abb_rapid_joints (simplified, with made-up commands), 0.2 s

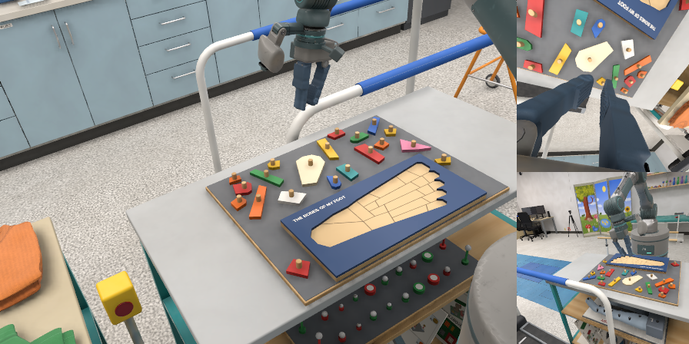R joints 2 43 74 15 65 -15, 683 31 994, -3 23 -97, -10 97 23, 17. Torso joints 184. Base. Camera -133 571 1508, 73 -36 -58, -51 -85 -11
MoveAbsJ [2.4,43.4,74.4,14.7,65.2,-15.0], v10, fine, tool0;
g_MoveTo 16.9;
Set_torso [184.1];
Set_base [0.0,0.0,0.0];

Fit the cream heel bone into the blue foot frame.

MoveAbsJ [2.3,43.3,74.3,14.7,65.3,-14.9], v150, fine, tool0;
Set_torso [160.2];
Set_base [0.1,-0.1,0.0];
